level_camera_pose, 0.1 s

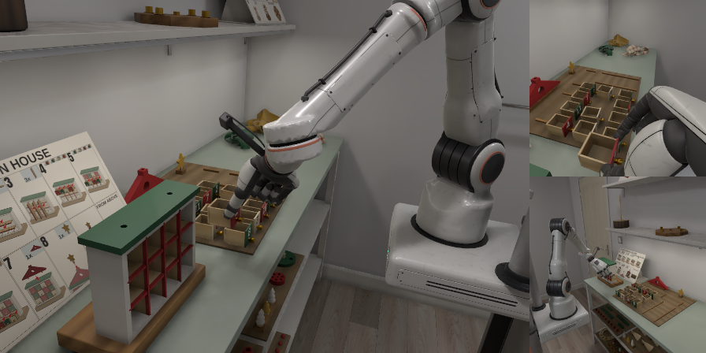R -34 400 803, -46 87 17, 33 -2 95, 26, tips 21 33 177, 21 97 178, 9 63 90, -14 60 80, -31 59 73. Base. Camera 1427, 3 38 92, 100 -7 0
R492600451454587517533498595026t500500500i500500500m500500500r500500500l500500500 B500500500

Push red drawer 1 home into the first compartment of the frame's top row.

R491598437454587516532499595011t501515497i503486497l501500500
